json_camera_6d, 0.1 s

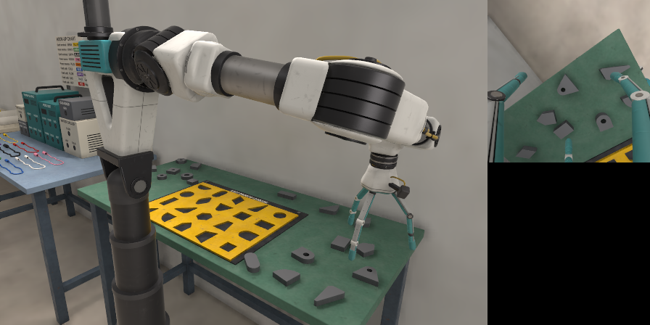R 324 197 866, -1 94 34, -96 -10 25, 175, tips 0 -96 200, 83 48 200, -83 48 200. Base. Camera 572, 0 -95 -31
{"arm": {"position": [0.324, 0.197, 0.866], "rotation": [-0.268, 0.324, -0.907, -0.963, -0.096, 0.251], "gripper": 0.175, "thumb": [0.000, -0.096, 0.200], "index": [0.083, 0.048, 0.200], "middle": [-0.083, 0.048, 0.200]}, "base": [0.000, 0.000, 0.000]}

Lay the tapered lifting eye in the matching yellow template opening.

{"arm": {"position": [0.330, 0.218, 0.877], "rotation": [-0.157, 0.316, -0.936, -0.988, -0.054, 0.148], "gripper": 0.175, "thumb": [0.000, -0.096, 0.200], "index": [0.083, 0.048, 0.200], "middle": [-0.083, 0.048, 0.200]}, "base": [0.000, 0.000, 0.000]}
